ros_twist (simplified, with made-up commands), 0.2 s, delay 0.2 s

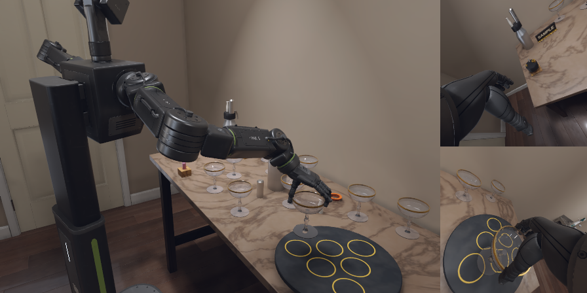R 330 -611 197, 4 -5 -100, 57 -82 6, 81, tips 5 -10 102, 20 90 103, 2 90 103, -14 86 100, -24 96 80. L 389 414 232, 0 0 -100, -100 0 0, 81, tips 13 10 103, 18 -89 104, 3 -90 105, -11 -90 102, -24 -88 86. Base. Camera -411 -1035 675, 64 68 -35, 72 -69 -2

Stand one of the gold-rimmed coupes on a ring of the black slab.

right_twist: {linear: {x: -0.037, y: -0.092, z: -0.079}, angular: {x: -0.02, y: 0.01, z: -0.18}}
right_gripper: {position: 0.072}
right_thumb: {thumb_x: 0.000, thumb_y: 0.000, thumb_z: 0.000}
right_index: {index_x: 0.000, index_y: 0.000, index_z: 0.000}
right_middle: {middle_x: 0.000, middle_y: 0.000, middle_z: 0.000}
right_ring: {ring_x: 0.000, ring_y: 0.000, ring_z: 0.000}
right_little: {little_x: 0.000, little_y: 0.000, little_z: 0.000}
left_twist: {linear: {x: 0.000, y: 0.000, z: 0.000}, angular: {x: 0.00, y: 0.00, z: 0.00}}
left_gripper: {position: 0.081}
left_thumb: {thumb_x: 0.000, thumb_y: 0.000, thumb_z: 0.000}
left_index: {index_x: 0.000, index_y: 0.000, index_z: 0.000}
left_middle: {middle_x: 0.000, middle_y: 0.000, middle_z: 0.000}
left_ring: {ring_x: 0.000, ring_y: 0.000, ring_z: 0.000}
left_little: {little_x: 0.000, little_y: 0.000, little_z: 0.000}
cmd_vel: {linear: {x: 0.000, y: 0.000}, angular: {z: 0.00}}
